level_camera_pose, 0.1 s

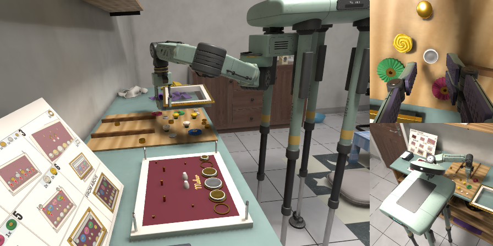R -115 303 1087, 0 100 0, -96 0 -29, 40. Base. Camera 383, -2 35 94, 100 5 0
R471576522500600500404500471040 B500500500

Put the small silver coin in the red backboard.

R471577522500600500404500472040
